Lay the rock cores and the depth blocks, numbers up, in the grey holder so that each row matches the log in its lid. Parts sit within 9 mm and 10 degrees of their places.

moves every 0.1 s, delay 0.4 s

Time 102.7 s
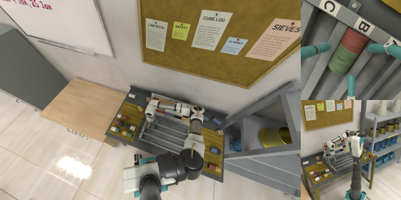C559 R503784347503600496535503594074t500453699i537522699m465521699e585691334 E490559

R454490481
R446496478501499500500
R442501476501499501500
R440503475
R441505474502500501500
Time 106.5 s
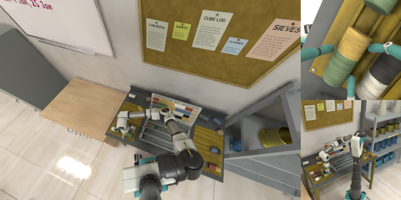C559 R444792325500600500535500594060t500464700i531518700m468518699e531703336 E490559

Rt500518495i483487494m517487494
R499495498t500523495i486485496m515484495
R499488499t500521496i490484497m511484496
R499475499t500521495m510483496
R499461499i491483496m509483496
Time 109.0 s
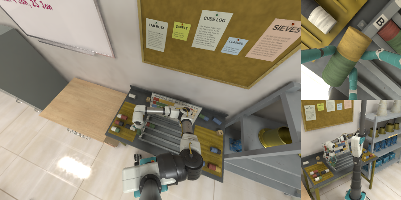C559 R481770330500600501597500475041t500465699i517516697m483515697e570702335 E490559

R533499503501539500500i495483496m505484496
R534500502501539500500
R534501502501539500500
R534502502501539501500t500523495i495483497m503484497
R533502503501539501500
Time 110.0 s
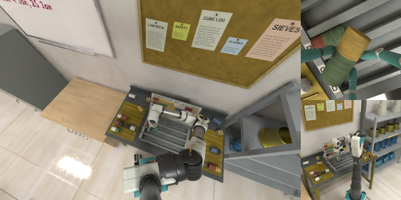C559 R509771333501600502520502402041t500464699i517515698m483514697e596705321 E490559

R511499500500514500500
hold
R501498499
hold
hold
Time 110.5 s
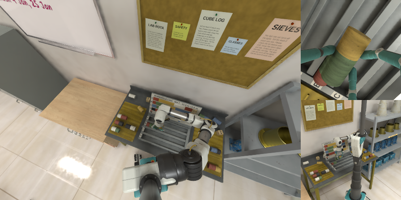C559 R521773334501600503472503404041t500463699i517514698m483514697e606704313 E490559

R502503498501500501500
R504509497
R505517496501499501500
R503523497501499501500
R502526499
R500525499
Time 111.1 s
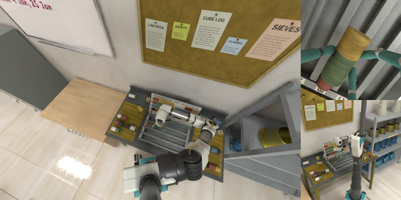C559 R522774334501600502466503406041t500463699i517514698m482514697e607704311 E490559

R499520499
R498516499
R496510500
R495506501
R496502500
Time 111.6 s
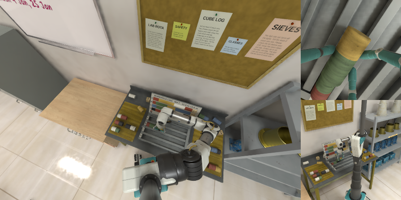C559 R524784334500600503466503406041t500463699i517514698m482514697e609706308 E490559

hold
hold
R500498498
hold
hold
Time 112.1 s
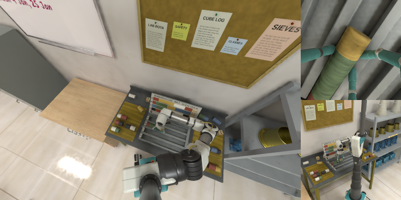C559 R523789335500600503466503406041t500463699i517514698m482514697e608708307 E490559

R500499499t500513498i498493499m501493499
R499499500t500501500i500500501m501500500
Rt500499500i501500500m499500500
R499499500t500499500i502500500m498501500
Rt500499500i503501500m497500500
R500498500t500497500i503501500m497501500
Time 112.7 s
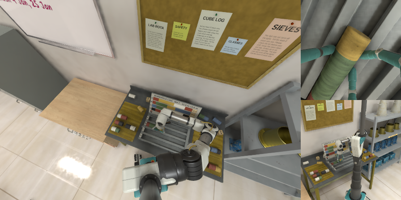C559 R523789335500600503466503406042t500462700i517515698m482514698e608708307 E490559

R500492499t500493500i514506501m488506501
R499484499t500495499i517506501m487506501
R499471498t500499500i512504501m489504501
R499462498t500503500
R503459498500498500500t500504501m497500501
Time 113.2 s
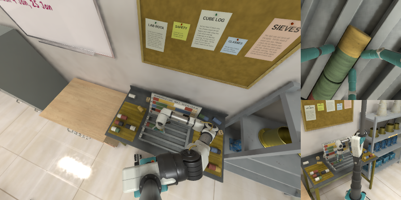C559 R523789335500600503466503406053t500458700i523517698m477516698e608708307 E490559

R510464497500496500500t500502500
R526471496500490499500
R542478495500484499500
R556485495499479499500
R563491495499477499500
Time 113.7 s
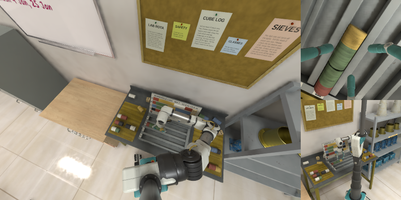C559 R524776335500600504468503405069t500459700i535521699m465521699e609705309 E490559

R566495495499476499500
R567497495500476499500
R567497496500475500500
R567497495500475499500
R567497496500475499500
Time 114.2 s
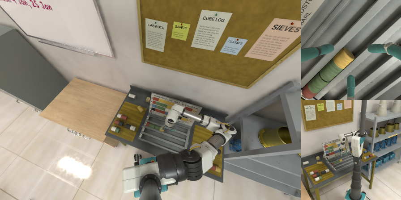C559 R544769333500600503493503400069t500459699i535521699m464521700e624690300 E490559

R566498496499475499500
R567499496499475499500
R567499496500475500500
R567499495500475500500
R567499495500475499500
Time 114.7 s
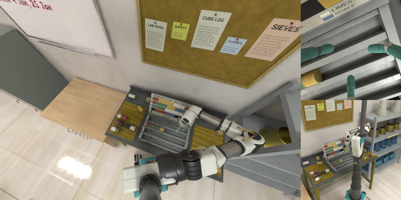C559 R573768332500600503530503405069t500459699i535521699m464521700e638666281 E490559

R567499495500474499500e500470477
R567500496500474499500
R567500496500475500500
R567501496500475500500
R566502495500475499500
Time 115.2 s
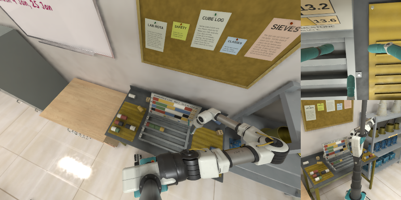C559 R602769331499600501562501422069t500459699i535521699m464520700e641646268 E490559

R566502495500474499500
R566503495500474499500
R567503496500475499500
R567504496500475499500
R565504496500475500500
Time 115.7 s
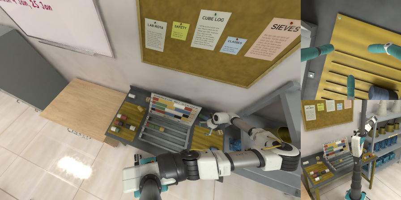C559 R634770329499600500588501453069t500459699i535521699m464521700e640637261 E490559

R561504495500476500500
R554504496500478499500
R542502497500483499500
R529501498500488499500
R516500498
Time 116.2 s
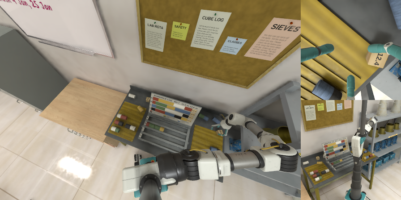C559 R663772327499600500599501488069t500459699i535521699m464520700e641642261 E490559

hold
hold
hold
R498498499
hold
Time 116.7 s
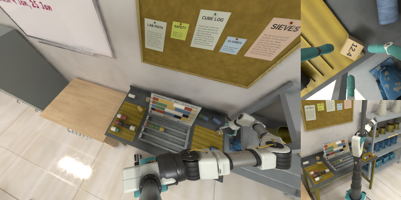C559 R676773327499600499600501505069t500459699i535521699m464520700e641645263 E490559

R498498500
R498498500
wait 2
R498504499501499500500t500501500i500499501m501499500
R498512499m501500500
R498522499
R499528500
R499529499
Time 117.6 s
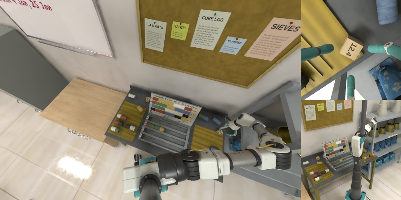C559 R676773327500600500600500505069t500459699i535521699m464520700e641645263 E490559

R499525499
R498519499
R499512499
R498507499
hold
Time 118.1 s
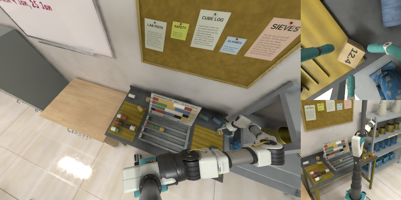C559 R675785327499600500600501506068t500460700i535520700m465521700e641652267 E490559

hold
hold
Rt500503500i497498500m502498500
Rt500508500i492496500m507495500
Rt500512500i489494500m511494500
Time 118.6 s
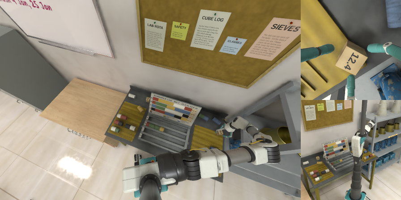C559 R676789327500600500600500506068t500460700i535520700m465521700e641654268 E490559

Rt500512500i490494500m511494500
Rt500504499i495497499m505497499
Rt500504498i491495497m509495497
Rt500508497i485493495m514493495
Ri486494496
R499497499
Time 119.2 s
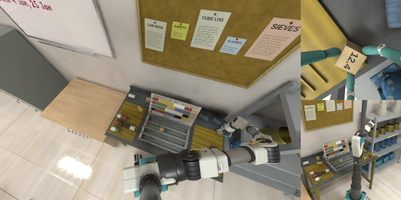C559 R676788327500600500600500506045t500473700i526514700m474515700e641654268 E490559

R498491499t500506499m513495497
R498482499
R498468499
R497457499500499500500
R492454498500497500500e500479483
R483459497500494500500e500482482
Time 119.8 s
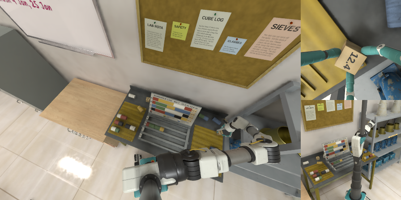C559 R675787327500600500600500506043t500474698i525513699m474513699e641653267 E490559

R465470496500488500500e499482483
R449480494500483500500
R437488493499478500500
R431493492499476501500
R429496492500475501500
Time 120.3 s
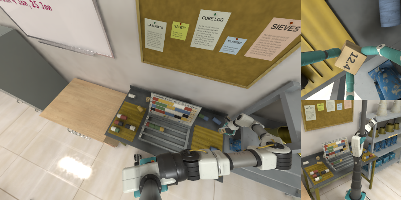C559 R673773327500600501600500509043t500474698i525513699m474513699e641644261 E490559

R428497492500475501500
R428498492500474501500
R428499494499474501500
R429501496500474501500
R429502499500474500500i486495496m514496496e503516512
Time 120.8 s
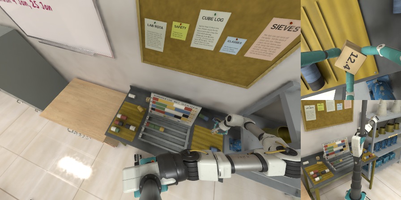C559 R649767324500600500592500539043t500474698i525513699m474513699e640636256 E490559

R429504506500473500500
R431505515500473500500
R437508520499474501500
R444508522499477501500
R457507519500482501500
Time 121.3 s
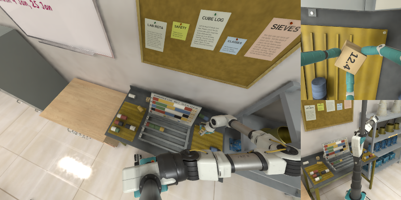C559 R618768322500600500570500571043t500474698i525513699m474513699e640635258 E490559

R470504514500487500500
R483501507
R492500503
R497499500501499500500
hold
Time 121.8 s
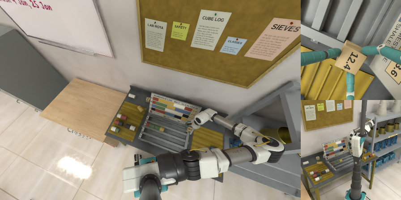C559 R593771330499600500540501592043t500474698i526513699m475514699e641652270 E490559

hold
hold
hold
hold
R500499498
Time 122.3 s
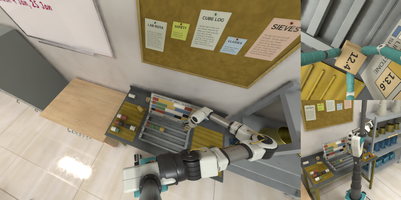C559 R589772332499600500534500594043t500474698i526513699m475514699e640656273 E490559

hold
Ri485496496m513495497
R499499499
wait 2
R498504498
R497510498501500500500
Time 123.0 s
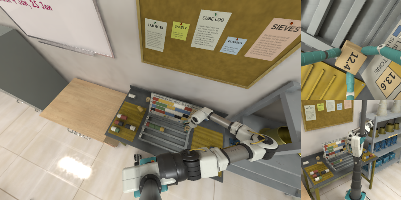C559 R589772332499600500534500594043t500474698i525514699m474514699e640655273 E490559

R497518498
R497523498
R498524498
R499523498
R500519499i486495496m515496497
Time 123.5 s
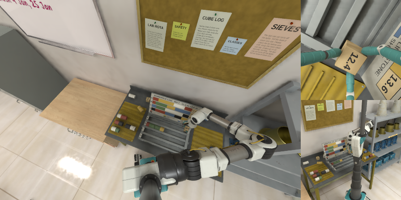C559 R589774332499600501534500594043t500474698i525514699m474514699e640656274 E490559

R499516499501499499500
R500511499
R500507498
R501503498500500500500
R500501499
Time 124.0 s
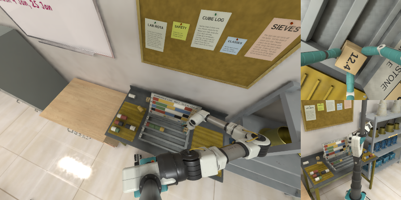C559 R589785332499600501534499594043t500474698i525514699m474514699e639662277 E490559

hold
hold
hold
Rt500503499i493497498m507498498
Rt500499500i500500501m500500501
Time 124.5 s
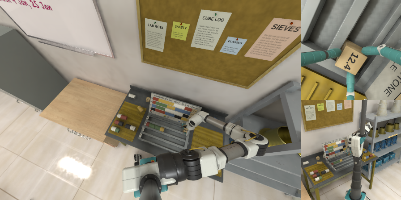C559 R589788331500600501534499594043t500474698i525514699m474514699e639663277 E490559

Ri501500500m499501500
Rt500498500i501501500m499501500
Rt500498500i501501499m499501499
Rt500497500i502502500m498501500
Rt500493501i504503500m495503500
Rt500493501m497503500
Rm498502500
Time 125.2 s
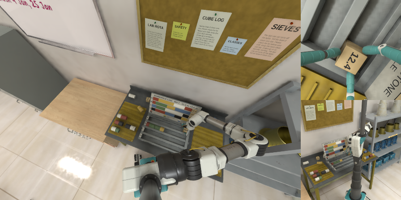C559 R589788332500600501534499594047t500472698i527515700m472515700e639663277 E490559

Rt500498500i501501500
R499495498
R499489498
R499477499
R499464499
R499457496
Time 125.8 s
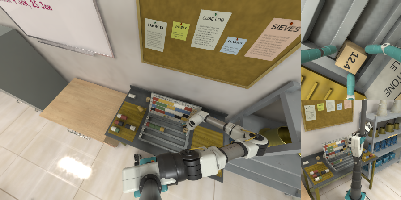C559 R589788332500600501534499594059t500464699i531518699m468518699e639663277 E490559

R500457491
R504465481
R509476467
R513488452e500460468
R515496442
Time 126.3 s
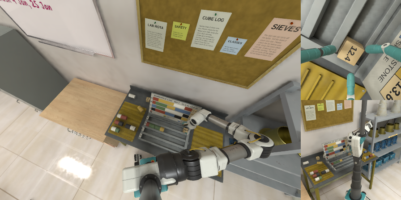C559 R590777331500600502534499594060t500464699i531518699m468518699e640657274 E490559

R516500437
R517503435499501500500
R517504435
R517506435
R517508435e490471480
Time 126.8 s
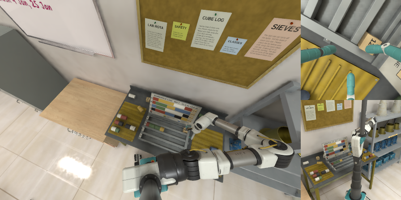C559 R594768317500600502534499594060t500464699i531518699m468518699e641641263 E490559

R517511436e492478483
R516512439499500500500e494485487
R515513444e496491491
R512512453
R508509465
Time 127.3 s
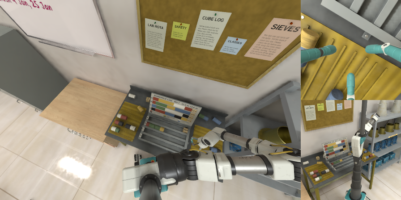C559 R603771287500600501535499594060t500464699i531518699m468518699e637623250 E490559

R504506478
R501503489
hold
hold
hold
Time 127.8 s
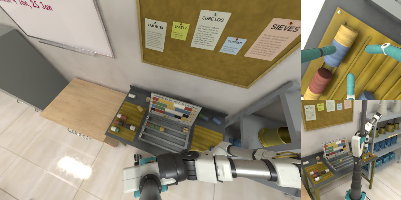C559 R609776267500600501535499594060t500464699i531518699m468518699e635620247 E490559

hold
hold
R497499501
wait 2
R498500500
hold
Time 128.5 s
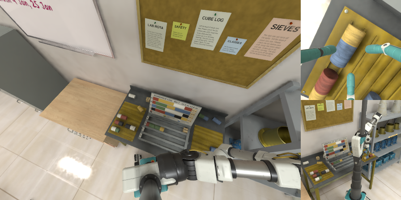C559 R609777265500600500535500594060t500464699i531518699m468518699e635621246 E490559

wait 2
R498506499t500494500i505503500m495503500
R498513499t500492500i507504500m493504500
R498523499
R499529499
R499530499
R498526500
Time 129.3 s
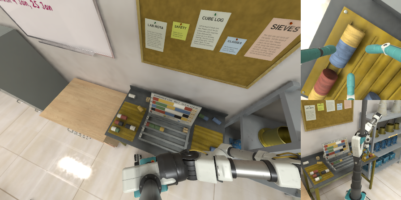C559 R609778265500600500535500594063t500462699i533519699m467519699e636621246 E490559

R498519500
R498513500
R499507500
hold
hold
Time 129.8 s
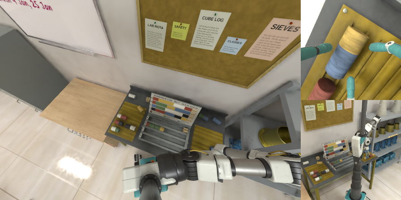C559 R609790265500600500535500594075t500456699i538522699m462522699e640635250 E490559

hold
R498499499t500503500i498499500m502499500
Rt500508500i493496500m507496500
Rt500512500i490494500m510494500
Rt500512500i490494500m510494500
Rt500501500i499499500m501499500
